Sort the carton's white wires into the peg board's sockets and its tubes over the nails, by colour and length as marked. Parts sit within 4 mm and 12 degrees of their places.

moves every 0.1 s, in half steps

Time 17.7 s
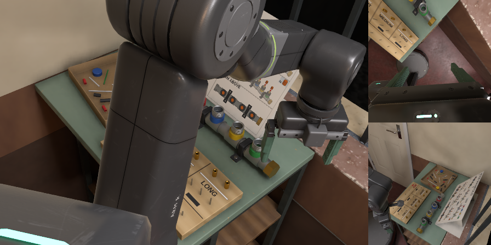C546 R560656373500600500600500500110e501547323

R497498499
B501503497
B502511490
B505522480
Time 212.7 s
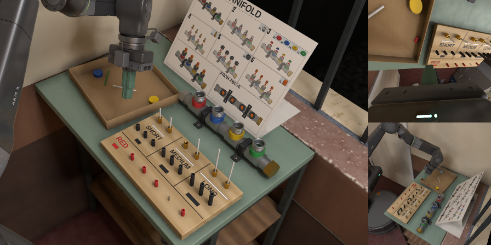C546 R472690449492591458579481442000e440582409

R497512525520528490500
R498514522520528490500
R497518520522528490500
R496520519522530490500
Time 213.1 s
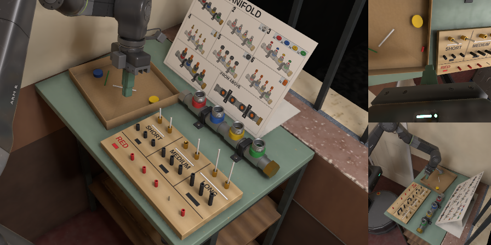C546 R472694455492596475563485424000e440580407

R498522516522530490500
R500526511522528490500
R500528506520528490500
R500528504520526490500
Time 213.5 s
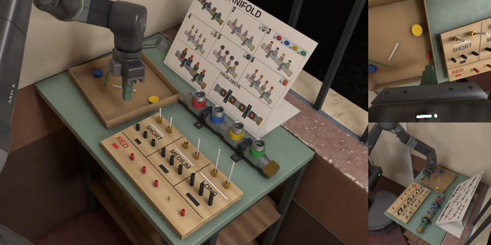C546 R472699457495599490546493411000e439578405

R499526503516520492500
R500522500511514494500
R499514498506508498500
hold
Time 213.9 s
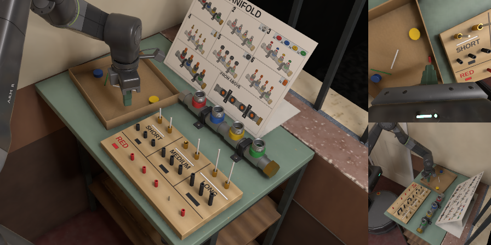C546 R472705458500600500532500405000e439578405

hold
hold
R502490499500496496500
R504484500503492492500
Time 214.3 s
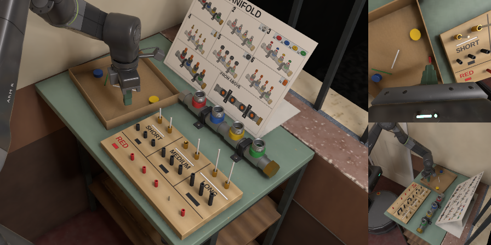C546 R472704458501600501533500406000e438577405

R507482502506486489500
R513486506507482485500
R518498508507480480500
R520512507509478479500
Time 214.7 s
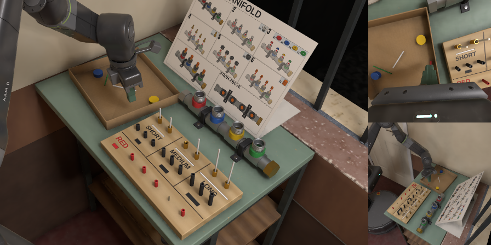C546 R475702460512599506545501411000e436575403

R512518504507482485500
R504514500505488490500
R502506499504494494500
hold
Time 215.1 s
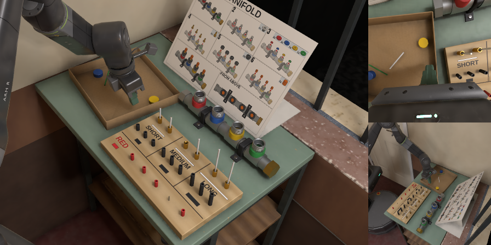C546 R476705461519597512554500416000e436576405

hold
R500498500500500500500
R499502498
R500518496
R502532493
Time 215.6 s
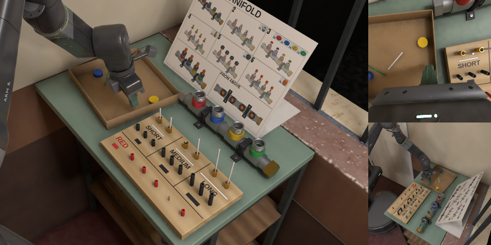C546 R477708460519597512554500416000e436577406

R500532494
R500524496
R499516498
R499510498
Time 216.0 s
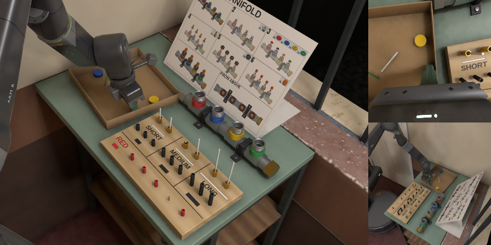C546 R477713460519597512554500416000e437580408

R497502503
R495502508
R490502514
R489504517
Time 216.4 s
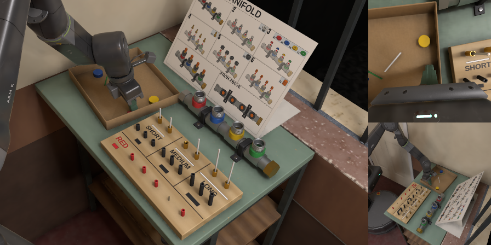C546 R475713462519597512554500416000e436581409

R490502512
R490502508
R493496505
R498490501500500500519
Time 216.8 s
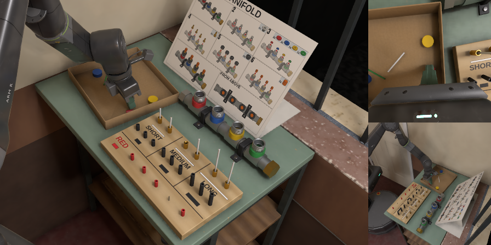C546 R474713464519597512554500416000e435582410

R501482497502502495500
R500476496506506489500
R499474496509508484500
R498478494510510481500
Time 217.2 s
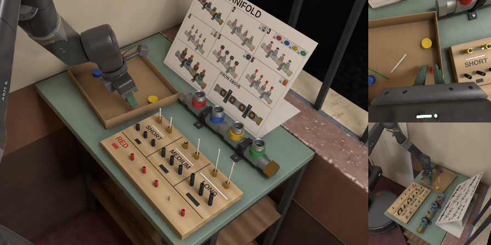C546 R474708464529594515550499413019e433579408

R498482494512510481500
R498486494510508481500
R499490492510508481500
R499494492512510481500
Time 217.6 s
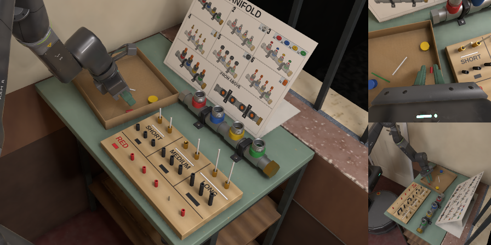C546 R474706463544588520543498410019e431577407

R499498492511510479500
R498502494511510479500
R499506496510510481500
R499506498510508486500
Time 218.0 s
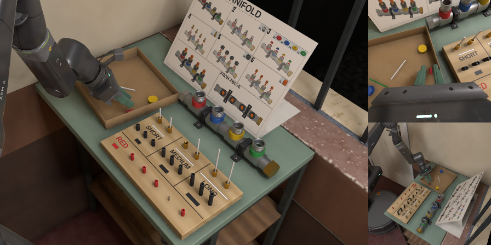C546 R473707462558578522536499407019e431579409

R499504498505504492500
hold
hold
hold
R501512497501502502500
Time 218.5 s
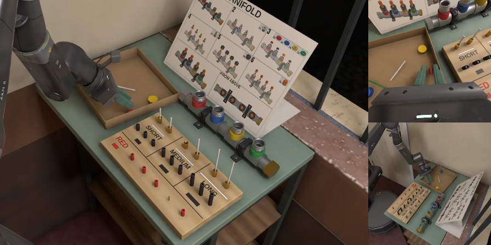C546 R473707462560577522535500406019e431581410

R500524496
R500526496502502499500
R500524496
R501516497500500500500
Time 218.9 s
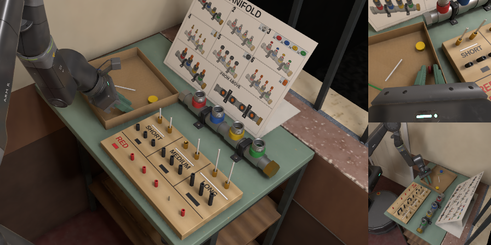C546 R473713461560577522534500406019e432585413

R500508500
hold
hold
R501498497500500500481
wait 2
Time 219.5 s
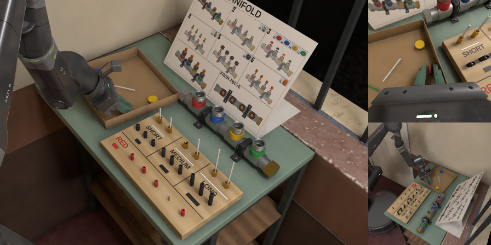C546 R473714461560577522534500406019e432586414

hold
hold
hold
R499494498
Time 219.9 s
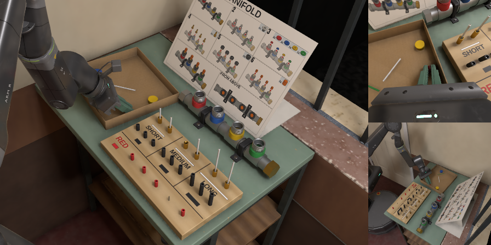C546 R474714461560577522534500406008e432586414

R499478498
R502458493
R505434485501502504500
R509416477504506509500
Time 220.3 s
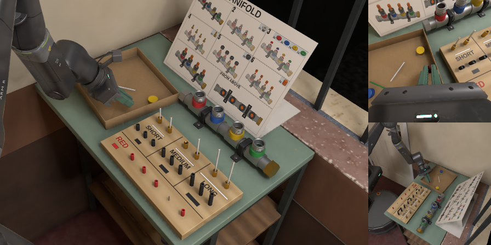C546 R474705460560577522533501406008e431579408

R512420470505512518500
R514434463506516526500
R517444459507518529500
R518450457509518529500
